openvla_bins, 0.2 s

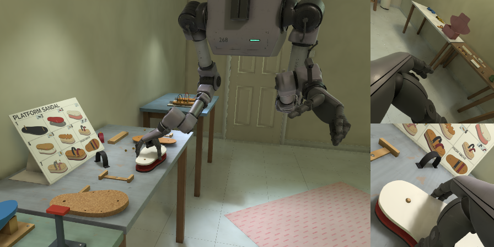R -165 148 1302, -6 96 28, -97 -12 20, 89, tips 15 -3 124, 25 99 125, 5 103 125, -12 43 55, -28 40 51. L 324 0 710, -66 58 -48, -74 -38 56, 96, tips 15 12 123, 26 -105 124, 5 -106 125, -16 -106 122, -40 -102 103. Base. Camera 526, 3 -97 -26

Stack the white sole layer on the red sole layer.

128 137 131 128 128 128 197 128 128 128 128 128 128 128 128 128 128 128 128 128 128 128 128 128 128 128 128 128 255 128 128 128 128 128 128 128 128 128 128 128 128 128 128 128 128 128 128
